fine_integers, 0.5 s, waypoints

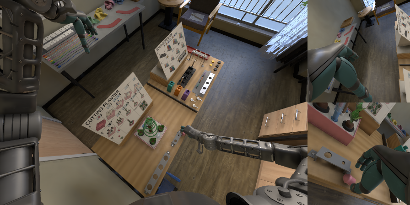R 283 -274 68, 5 -8 -100, 80 60 -1, 45, tips 15 17 124, 24 76 125, 6 77 125, -10 41 66. L 680 185 600, 0 0 -100, -98 18 0, 96, tips 15 12 123, 21 -106 124, 4 -106 125, -13 -107 122. Base. Head -10 66. Camera 219 -10 894, 40 -7 -91, -17 -99 0
28317,-27444,6754,13601,27419,-697,4466,1506,1686,12418,2418,7624,12524,581,7680,12515,-987,4056,6550,67977,18486,60037,20112,-24084,-41,9600,1505,1200,12308,2110,-10567,12423,398,-10621,12530,-1255,-10690,12155,0,0,0,-1711,11511

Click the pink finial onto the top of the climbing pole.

28337,-27450,5887,13722,27343,-716,4493,1443,1679,12412,2416,7611,12516,578,7760,12511,-990,4074,6541,67987,18452,60033,20108,-24082,-35,9600,1503,1198,12309,2112,-10566,12423,398,-10620,12530,-1256,-10690,12154,-6,-2,0,-1683,11497
